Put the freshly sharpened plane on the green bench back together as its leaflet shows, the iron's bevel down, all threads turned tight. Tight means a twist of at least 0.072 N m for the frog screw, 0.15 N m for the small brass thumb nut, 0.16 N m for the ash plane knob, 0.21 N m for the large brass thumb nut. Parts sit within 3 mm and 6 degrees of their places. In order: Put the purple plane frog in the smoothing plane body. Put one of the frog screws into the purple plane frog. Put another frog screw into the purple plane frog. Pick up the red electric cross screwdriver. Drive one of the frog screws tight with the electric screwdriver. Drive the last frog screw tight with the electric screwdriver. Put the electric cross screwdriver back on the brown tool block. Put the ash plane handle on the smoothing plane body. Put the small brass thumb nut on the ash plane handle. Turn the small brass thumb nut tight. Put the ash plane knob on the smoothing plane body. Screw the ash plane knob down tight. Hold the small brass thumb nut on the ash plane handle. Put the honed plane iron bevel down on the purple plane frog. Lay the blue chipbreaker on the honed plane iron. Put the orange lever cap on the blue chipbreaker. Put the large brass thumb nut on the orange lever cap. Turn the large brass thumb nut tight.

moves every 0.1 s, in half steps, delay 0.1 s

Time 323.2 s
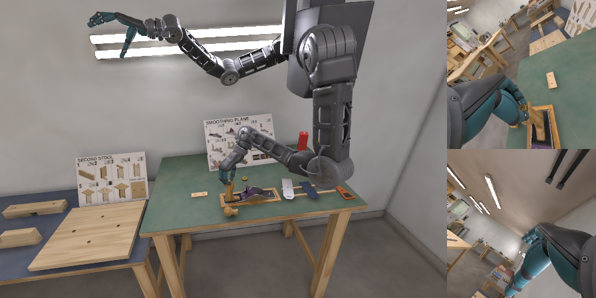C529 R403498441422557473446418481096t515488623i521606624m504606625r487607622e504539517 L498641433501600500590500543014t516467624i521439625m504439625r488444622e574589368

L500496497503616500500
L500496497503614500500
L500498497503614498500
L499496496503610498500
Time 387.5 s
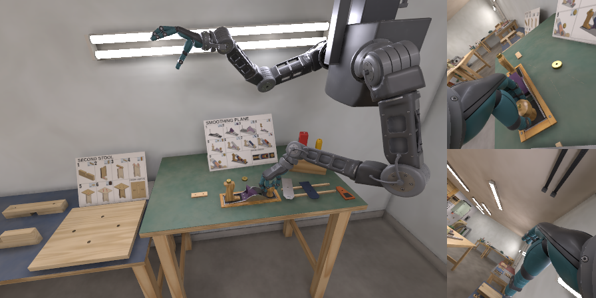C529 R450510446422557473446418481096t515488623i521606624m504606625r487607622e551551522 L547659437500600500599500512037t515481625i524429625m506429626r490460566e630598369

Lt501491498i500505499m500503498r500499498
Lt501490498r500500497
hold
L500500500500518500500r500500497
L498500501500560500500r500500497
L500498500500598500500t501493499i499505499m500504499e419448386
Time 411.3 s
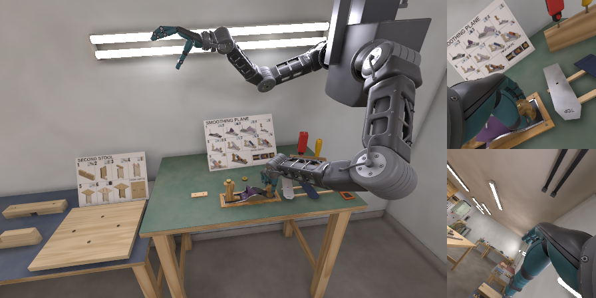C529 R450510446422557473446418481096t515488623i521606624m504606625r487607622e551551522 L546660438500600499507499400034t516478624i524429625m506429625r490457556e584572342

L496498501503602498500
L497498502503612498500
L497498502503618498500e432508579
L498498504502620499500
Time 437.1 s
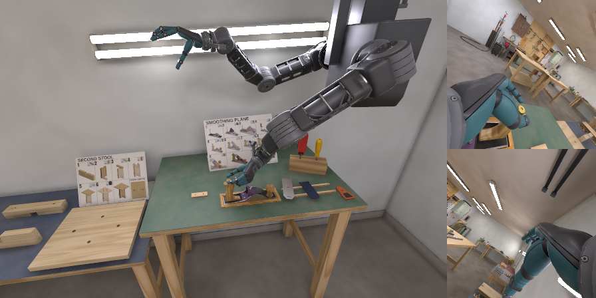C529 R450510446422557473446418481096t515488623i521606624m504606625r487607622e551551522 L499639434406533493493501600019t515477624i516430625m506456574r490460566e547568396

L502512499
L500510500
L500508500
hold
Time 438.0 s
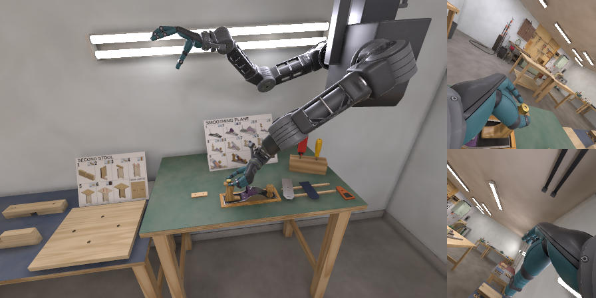C529 R450510446422557473446418481096t515488623i521606624m504606625r487607622e551551522 L499642434406533488487501599018t515476624i516430625m506456574r490460566e549571399

Lt500495500i500507500
Lt500498499i500505499
Lt501490497i502513496m500501498r500500498
Lt501481493i503520492m500500497r500500497
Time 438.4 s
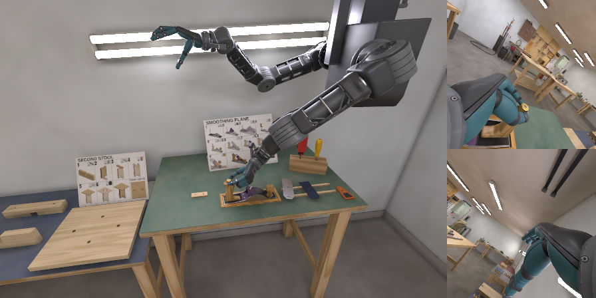C529 R450510446422557473446418481096t515488623i521606624m504606625r487607622e551551522 L499642434406533487486501599008t515470625i515437626m507456574r490460566e549572400

Lt502475490i504525489m500500497r500500497
Lt502475490i504525489m500500497r500500497
Lt502472488i501528486m500500497r500500497
Lt503471488i494529485m500500497r500500497
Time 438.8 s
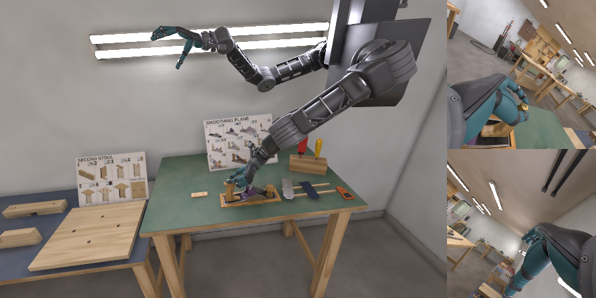C529 R450509446422557473446418481096t515488623i521606624m504606625r487607622e551551522 L498642435406532487486500599002t514466623i527442625m507456570r490460562e549572400

Lt505475489i497520490m500500497r500499497
Lt506476490i501520490m500500497r500499497
L513516498t506477491i501517492m500500497
L514516495500506497500t506482494i500513494m500500497r500499498
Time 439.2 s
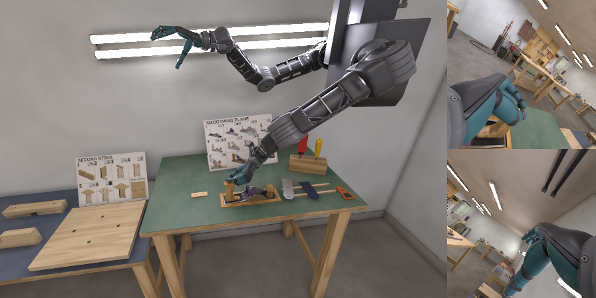C529 R449509446422557473446418481096t515488623i521606624m504606625r487607622e551551522 L497640435406531487486500599000t511464623i519448623m507456566r490459558e549571400

L514518495502514496500t506486495i500509496
L515518494501516494500t506489496i500506497m500499498r500499499
L515518496501510494500t506491497i500504498r500499499
Lt505491498i499503499
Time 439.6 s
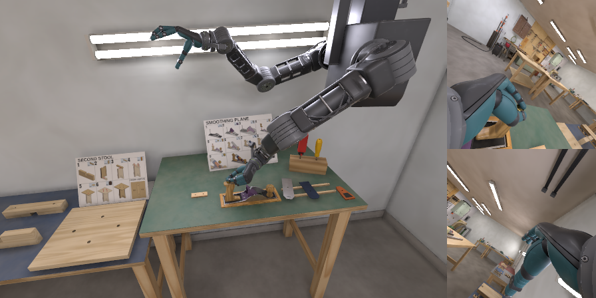C529 R449509446422557473446418481096t515488623i521606624m504606625r487607622e551551522 L497640434405531494494501600000t511466623i518449622m507455563r490458556e548570397

Lt505489497i500505498
Lt505486496i500507497
Lt505487496i500506498
L513514500
L511508502
L508504504t504486496i500507497
L508500504t504487496i500507497
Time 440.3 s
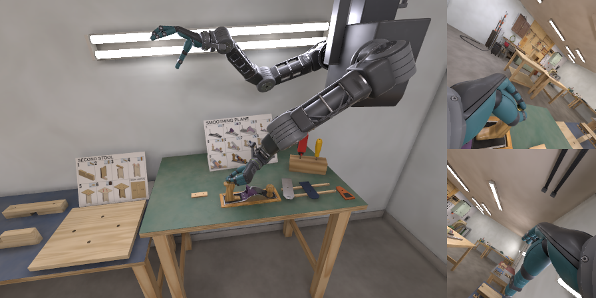C529 R449509446422557473446418481096t515488623i521606624m504606625r487607622e551551522 L498640435405531495495501600000t512465623i518448623m507455563r490457556e548569397

L506498505t504489497i500506498
L506496505t504491498i500506498
L506492505t504492498i500506498
L505490504t503495499i501505498
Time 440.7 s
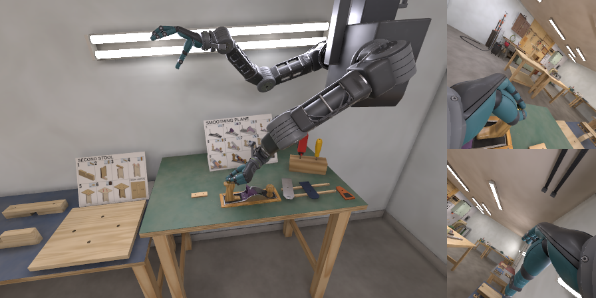C529 R450509446422557473446418481096t515488623i521606624m504606625r487607622e551551522 L498639435406532495495500600000t513463623i517445624m507455563r490457556e547569397

L507492502t501500500i500503499
Lt500506502i499493502m500501509r500502507
Lt499505502
Lr500501506
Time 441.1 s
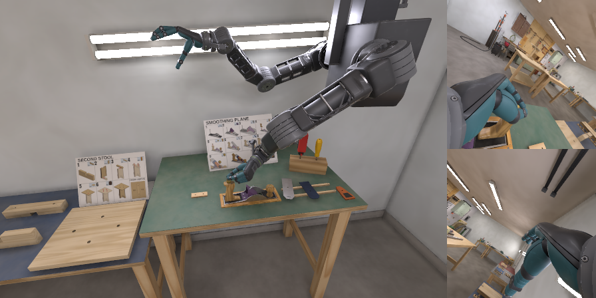C529 R450509446422557473446418481096t515488623i521606624m504606625r487607622e551551522 L499637436406533495495500600000t516461623i516446624m507456565r490458557e547568396

Lr500501505
L500498500t500512500i499488500m500500502
L500494500i499489500
Lm500500502
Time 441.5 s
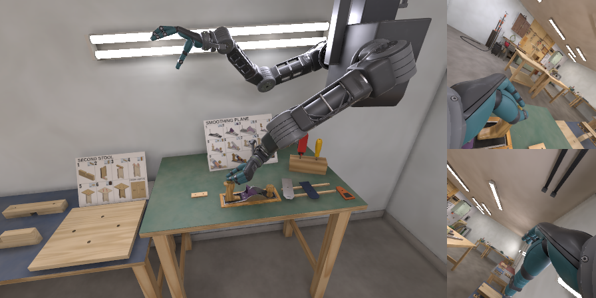C529 R450509446422557473446418481096t515488623i521606624m504606625r487607622e551551522 L498637436406533495495500600005t515468625i516438626m507456572r490460566e547568396

L499496498
hold
hold
hold
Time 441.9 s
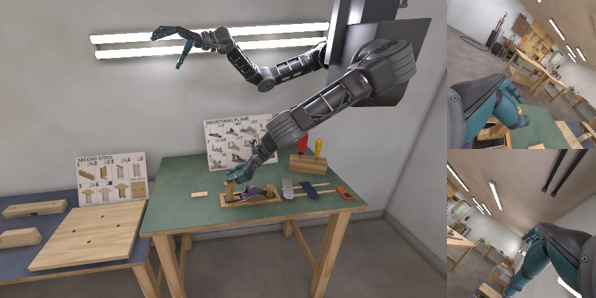C529 R450510446422557473446418481096t515488623i521606624m504606625r487607622e551551522 L498636436406533495495500600019t515477624i515430625m507456574r490460566e547567396

hold
L500504500500486500500
L500510500500470500500
L501512502500462500500e507510560
L503512500500462500500e501496567
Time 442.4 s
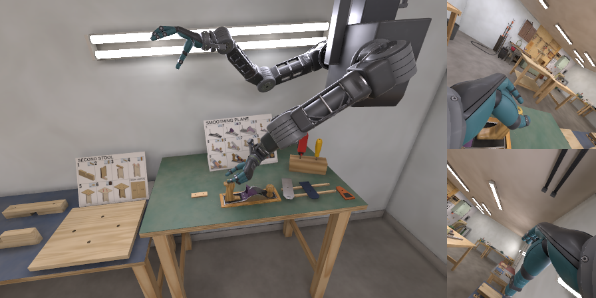C529 R450510446422557473446418481096t515488623i521606624m504606625r487607622e551551522 L498638435407533483482500598019t515477624i515430625m507456574r490460566e548569399

L500510500498468501500e503498560
L500512500500474500500e511508542
L502512499500486500500e511510524
L500512500
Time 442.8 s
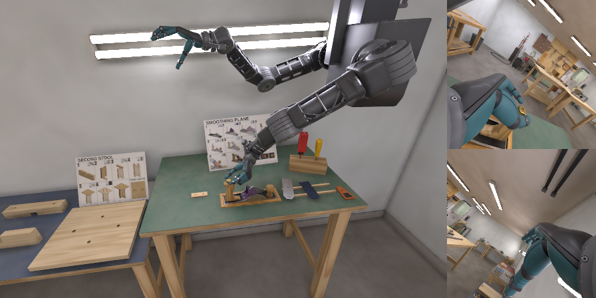C529 R450510446422557473446418481096t515488623i521606624m504606625r487607622e551551522 L499640434412532464462500593019t515477624i515430625m507456574r490460566e549570410

hold
hold
hold
L499500498
hold
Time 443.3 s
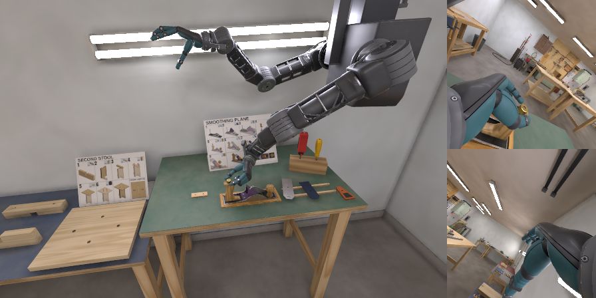C529 R450510446422557473446418481096t515488623i521606624m504606625r487607622e551551522 L499641434413532464462500592019t515477624i515430625m507456574r490460566e550571412

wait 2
Lt500489500i501511500
L501500502t501489498i501510498r500500499
Lt500496500i500504500r500499500
L503502500t501493498i501507498
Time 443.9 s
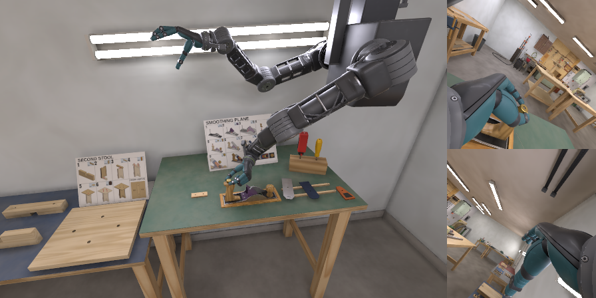C529 R450510446422557473446418481096t515488623i521606624m504606625r487607622e551551522 L499641434413532464462500592009t515471624i516438625m507456574r490460566e550571412

Lt502479493i503522492m500500498r500500498
Lt504465484i506533483m500500497r500500497
Lt504462482i507535481m500500497r500500497
Lm500500497r500500497
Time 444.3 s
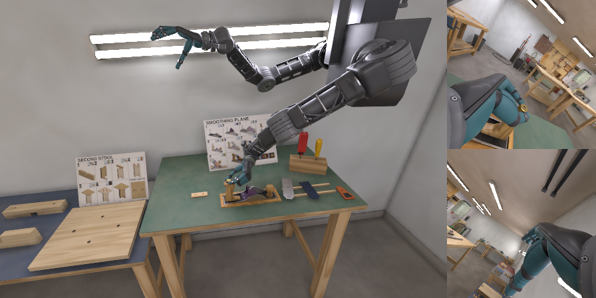C529 R450509446422557473446418481096t515488623i521606624m504606625r487607622e551551522 L499641434413532464462500592006t516469624i516441624m507456572r490459563e550571412

Lm500500497r500500497
Lt503465483i506532483m500500497r500500497
L504500499500510500500t503467485i505530485m500500497r500499497
L505500496500522500500t503469487i505528487m500500497r500499497
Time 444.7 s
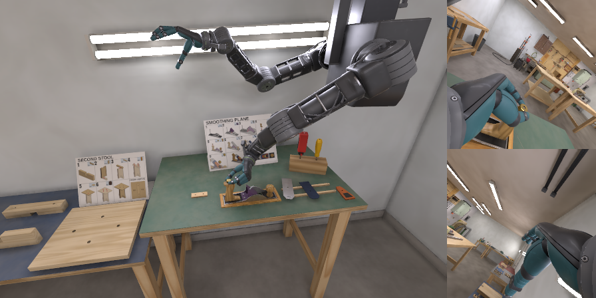C529 R450509446422557473446418481096t515488623i521606624m504606625r487607622e551551522 L499641434412532464462500592006t516469624i516440625m507456568r490459560e550571412

L506500495500530500500t502472488i504527487m500500497r500499497
L506500495499532498500t502473489i504525489m500500497r500499498
L502500493499530498500t502475490i504523490e487486460
L502500493502528499500t501476491i502522491m500499498r500499499e493494458
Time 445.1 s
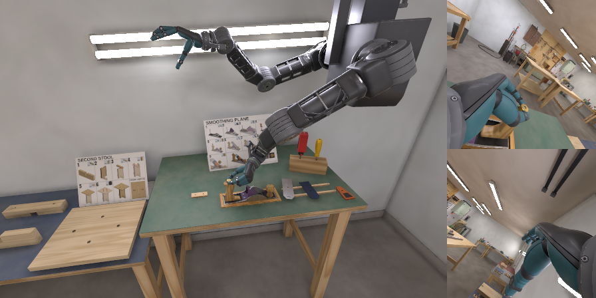C529 R450510446422557473446418481096t515488623i521606624m504606625r487607622e551551522 L499642434407532482481501598006t516469624i517440625m507456564r490458556e548569406

L502500496502518499500t501476491i504521491
L502500499500508500500t500478492i503519492
L501500502i503517493
Lt501475490i504519492
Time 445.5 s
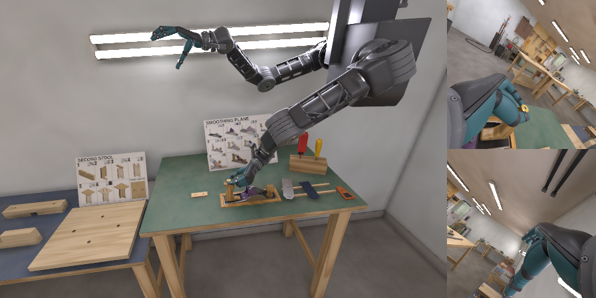C529 R450510446422557473446418481096t515488623i521606624m504606625r487607622e551551522 L499642434406533491491501600008t516470624i516441624m507455563r490457556e547568400

Lt501473490i504520492
Lt500486496i501511496
Lt499500500i498501500
Lt500502500i498498500
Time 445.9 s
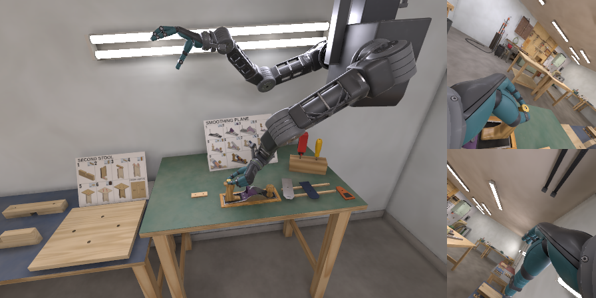C529 R450510446422557473446418481096t515488623i521606624m504606625r487607622e551551522 L499642434406533491491501600008t517471625i517441625m507455563r490457556e547568400

L500500500500502500500t500504500i500496500
Lt499506500i499493500m500500502r500501502
Lt499504500i499492500m500503504r500502506
Li499495501m500502507r500502508
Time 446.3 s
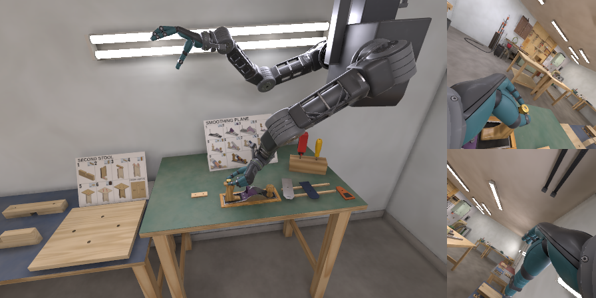C529 R450510446422557473446418481096t515488623i521606624m504606625r487607622e551551522 L499642434406533492492501600016t516476625i515434625m507455564r490458557e547567400

Lt499499500m499501507r500502506
Lm499500506r500501504
Lm500499504
Lm500500502r500500502
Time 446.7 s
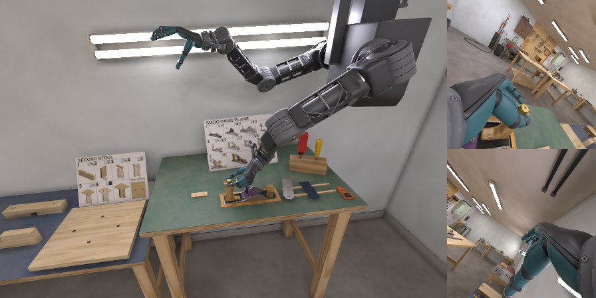C529 R450510446422557473446418481096t515488623i521606624m504606625r487607622e551551522 L499642434406533492492501600017t515476625i515430626m506457572r490460565e547567400

Lm500499502
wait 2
L506484501
L512470503
L517462502
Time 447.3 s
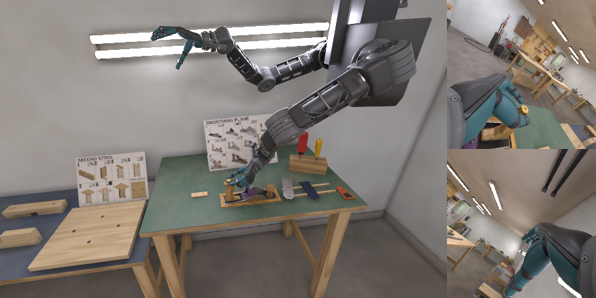C529 R450510446422557473446418481096t515488623i521606624m504606625r487607622e551551522 L500640434406533492492501600018t515476625i515431626m506456574r490460566e546567400

L517466502
L510478500
L504490499
hold
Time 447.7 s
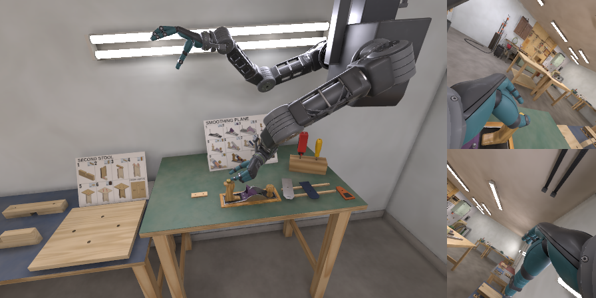C529 R450510446422557473446418481096t515488623i521606624m504606625r487607622e551551522 L503634434406533492492500600018t515476625i515431626m506456574r490460566e544564397

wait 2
Lt500501500i500498500
Lt500508501i500489501
Lt500521502i500477501
Lt500530499i500471498
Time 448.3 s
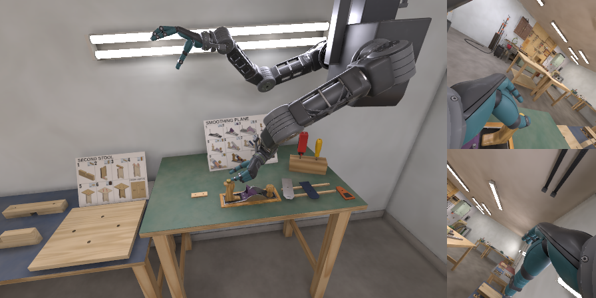C529 R450510446422557473446418481096t515488623i521606624m504606625r487607622e551551522 L503634434406533492492501600026t515481625i515423627m506456574r490460566e544564397

Lt500527497i500476497
hold
hold
hold
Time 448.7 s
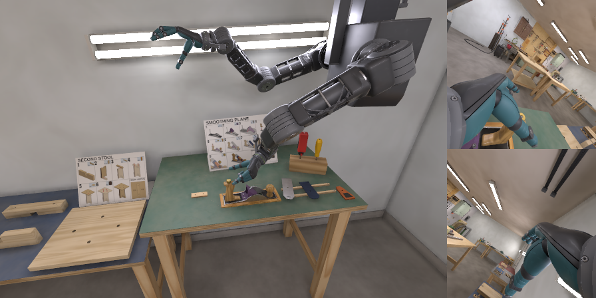C529 R450510446422557473446418481096t515488623i521606624m504606625r487607622e551551522 L503634434406533492492501600071t515511623i515395624m506456574r490460566e544564397

hold
L500462503t500485501i500512501e471442522
L498430501t500484500e454402532
L496434501t500487498i500512499e465416524
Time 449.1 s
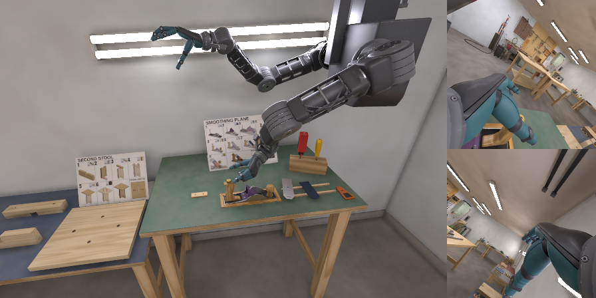C529 R450510446422557473446418481096t515488623i521606624m504606625r487607622e551551522 L503630434406533493492500600059t515503624i515403625m506456574r490460566e543561398

Lt500491492i500512488
Lt500495493i500509490
hold
L497498500t500496491i500502494
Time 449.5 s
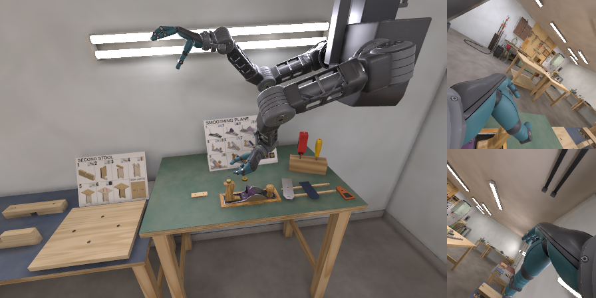C529 R450510446422557473446418481096t515488623i521606624m504606625r487607622e551551522 L503624434406533492492501600039t515491617i515418615m506456574r490460566e538550401

Lt500493498i501505499m500500499r500500499
Lt500498497i500501497m500501500r500499500
L498498501t500496499i500503500
Lt500491497i501508498m500500497r500500498
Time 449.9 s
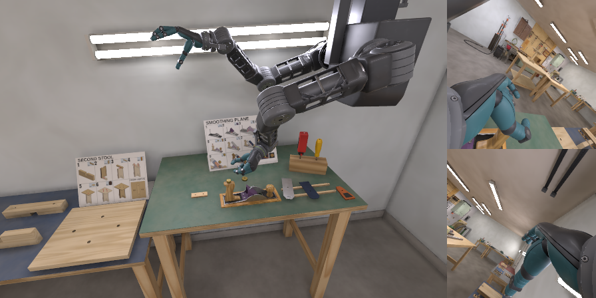C529 R450510446422557473446418481096t515488623i521606624m504606625r487607622e551551522 L503624434406533492492501600033t515486613i515421612m506457574r490460566e538550401

Lt500499500i500501500m500499500r500501500
Lt500498500i500503499m500500498r500500498
Lt500506498i499494499m500500502r500500501
hold
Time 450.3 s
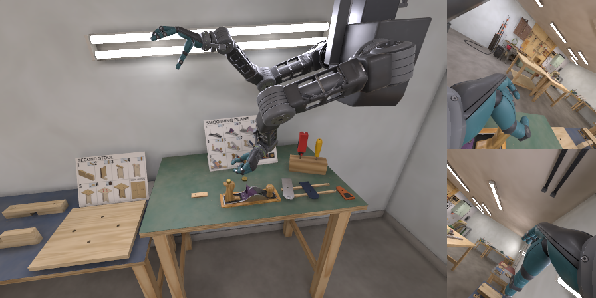C529 R450510446422557473446418481096t515488623i521606624m504606625r487607622e551551522 L503624434406533492492501600027t515482611i516425611m506456572r490460565e538550401

B497499505
B485497519
B469493538
B455491553
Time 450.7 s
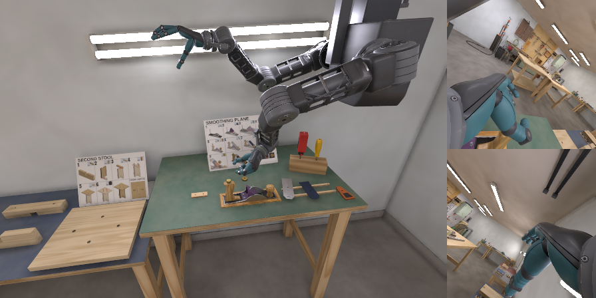C529 R453509441423557470447418479096t515488623i521606624m504606625r487607622e552551521 L506623431406532489489500599034t515487609i515420610m506456574r490460566e541550400

B449492559
B451494556
B463497544
B480499524
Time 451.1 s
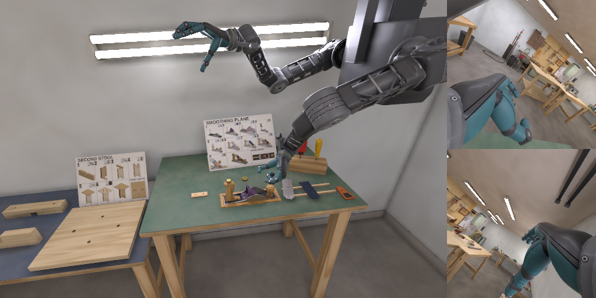C529 R479510415429557459451418471096t515488623i521606624m504606625r487607622e563551510 L533624413409533475473501596034t515487609i515420610m506456574r490460566e571550388

hold
hold
hold
hold
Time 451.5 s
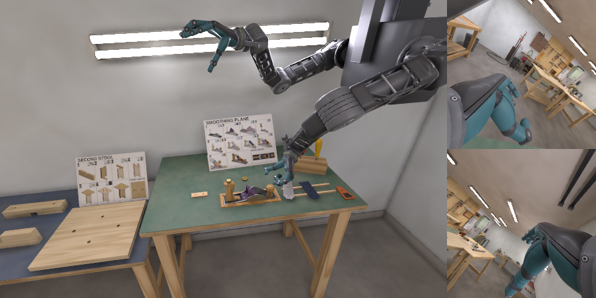C529 R483509411430557457452418470096t515488623i521606624m504606625r487607622e566551507 L537624410409532473471500596034t515487609i515420610m506456574r490460566e579550386

hold
hold
hold
L506506511505476496500e496502528
L510512520510452490500e492502556
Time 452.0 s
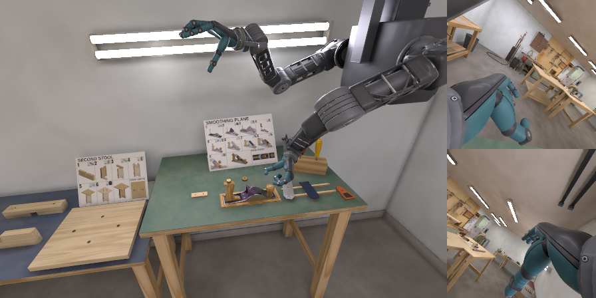C529 R483510411430557457452418470096t515488623i521606624m504606625r487607622e566551507 L537624410410533472471501596034t515487609i515420610m506456574r490460566e579550386

L511514532513440488500e493504568
L512514529513438488500e499506561
L511514524513438488500e504514552
L509514526515440486500e504516552
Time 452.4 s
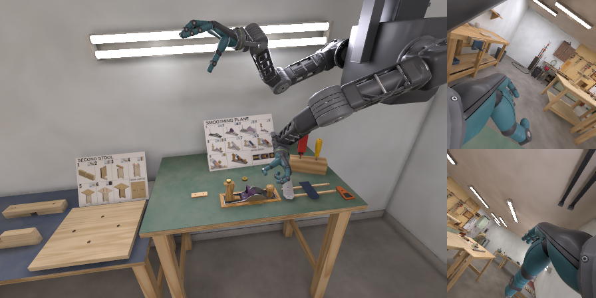C529 R483510411430557457452418470096t515488623i521606624m504606625r487607622e566551507 L540627414428542445439497579034t515487609i515420610m506456574r490460566e578551397

L508514524516440488500e508516547
L508514524516440491500e511518547
L508514521514438492500e513520548
L508516521515440494500e514522545
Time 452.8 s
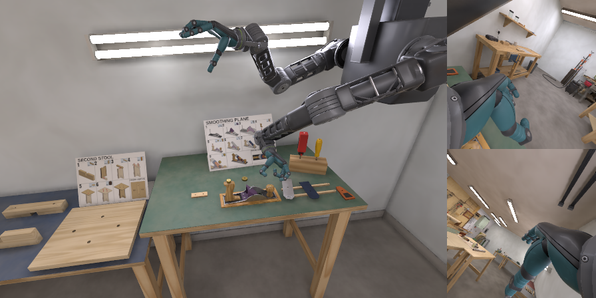C529 R483509411430557457452418470096t515488623i521606624m504606625r487607622e566550507 L543630418460554426411496546034t515487609i515420610m506456574r490460566e579554407

L507516520518440497500e514522539
L509516518519440498500e518522537
L508514517518440501500e516522535
L508514517517440502500e520522533
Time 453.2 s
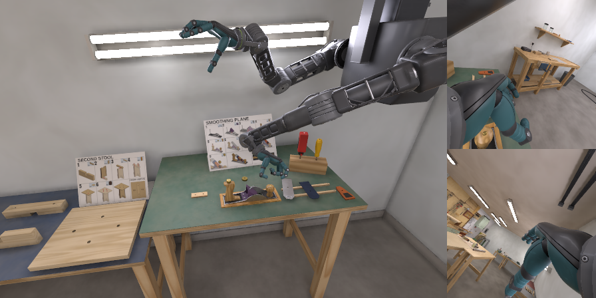C529 R483509411430557457452418470096t515488623i521606624m504606625r487607622e566551507 L546634422495564423400496504034t515487609i515420610m506456574r490460566e583559416

L508514514516440505500e511518514
L510516513516440505500e501510474
L508516511516440508500e486502425
L511514512514440509500e485504394
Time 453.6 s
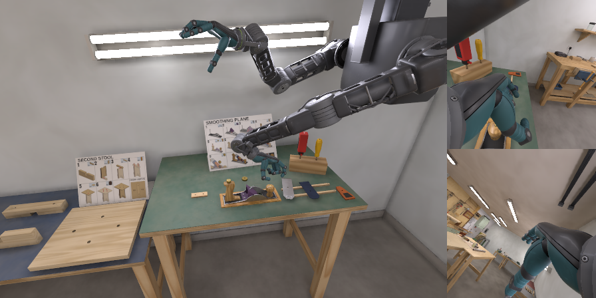C529 R483510411430557457452418470096t515488623i521606624m504606625r487607622e566551507 L550637425523573436408496462034t515487609i515420610m506456574r490460566e585562418

L512512513513438510500e495506376
L514514512514438512500e506510372
L516514511512438513500
L517512512511438514500
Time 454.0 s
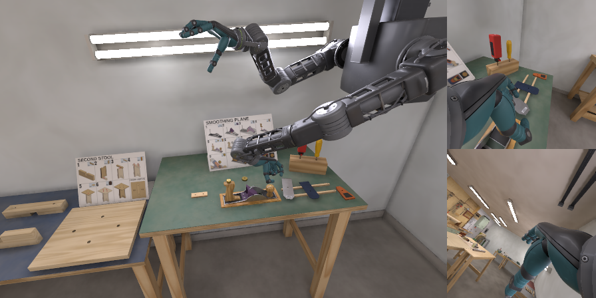C529 R483510411430557457452418470096t515488623i521606624m504606625r487607622e566551507 L553641429541581457432496427034t515487609i515420610m506456574r490460566e584564396

L518514514509438516500
L520514513506438515500
L521514512505438516500e555510393
L521516512503440518500e559506403
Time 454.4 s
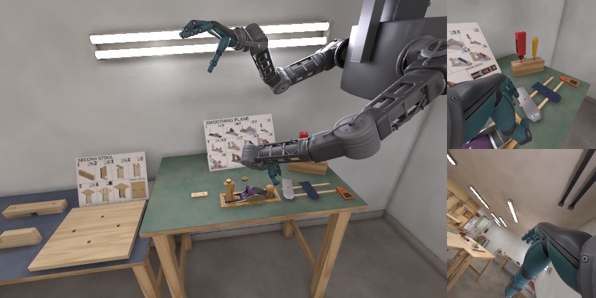C529 R483510411430557457452418470096t515488623i521606624m504606625r487607622e566551507 L556644432545587481469496405034t515487609i515420610m506456574r490460566e591567373

L524516512502440519500e563504410
L525518514499438518500e564502422
L525518516497438520500e558496431
L525518516496440518500
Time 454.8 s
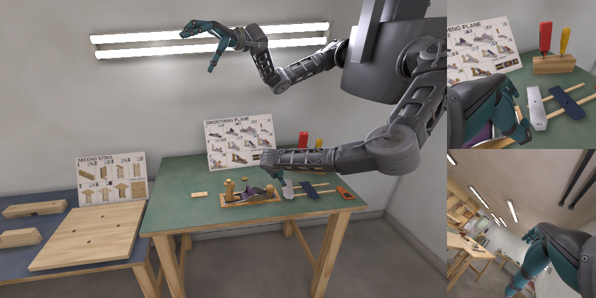C529 R483510411430557457452418470096t515488623i521606624m504606625r487607622e566551507 L559648435537593500511495401034t515487609i515420610m506456574r490460566e603568355

L525516516494442515500
L524514515492446513500
L522514516492448513500
L520514517491450512500
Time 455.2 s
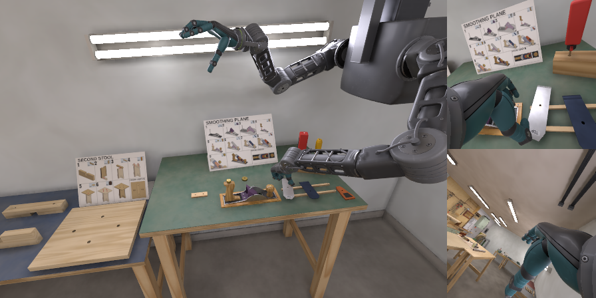C529 R483510411430557457452418470096t515488623i521606624m504606625r487607622e566551507 L563651439524597508550495414034t515487609i515420610m506456574r490460566e611566346

L520516517490450510500
L519516518487446512500
L520518517484442512500
L520518520482440513500
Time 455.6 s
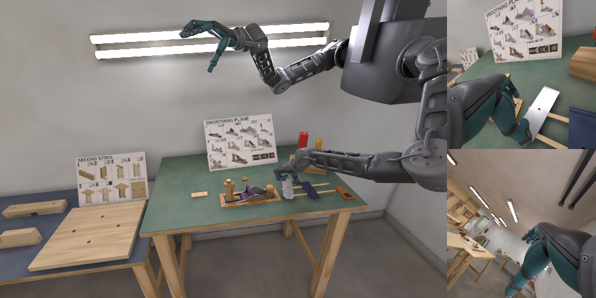C529 R483509411430557457452418470096t515488623i521606624m504606625r487607622e566551507 L567654442513599509577495437034t515487609i515420610m506456574r490460566e621574346

L516524518484442512500
L514540515487450512500
L512550509489462508500
L509540506492478506500
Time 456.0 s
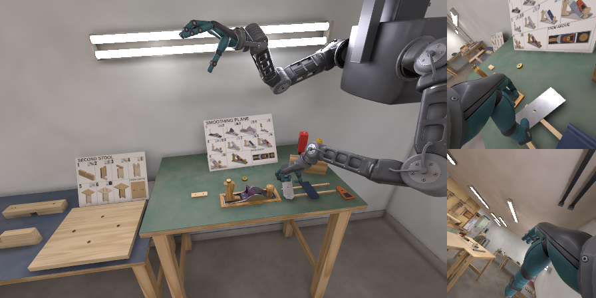C529 R483510411430557457451418470096t515488623i521606624m504606625r487607622e566551507 L570659446503600503596498472034t515487609i515420610m506456574r490460566e632588356

L502520503
L500506500498498501500
hold
hold
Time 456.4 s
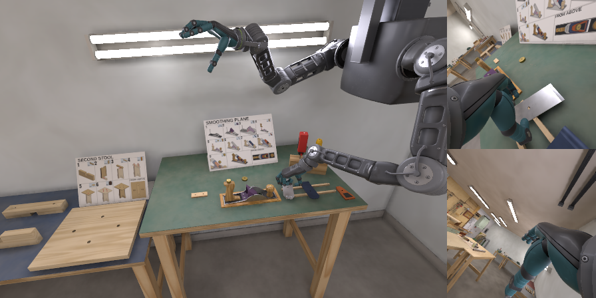C529 R483510411430557457452418470096t515488623i521606624m504606625r487607622e566551507 L570664446500600500598500482034t515487609i515420610m506456574r490460566e634592361

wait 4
L500502500
hold
hold
hold
L499510496
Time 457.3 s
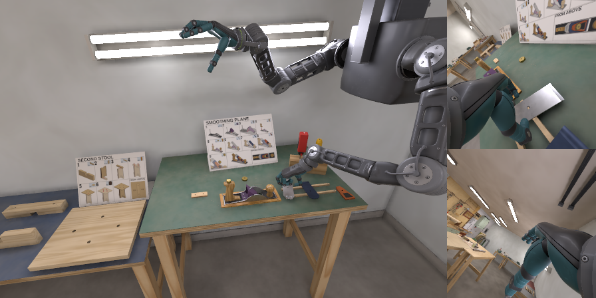C529 R483510411430557457452418470096t515488623i521606624m504606625r487607622e566551507 L571664446500600500598500482034t515487609i515420610m506456574r490460566e634592361

L498522494500502503500
L498528491
L499524496500502503500
L498516497
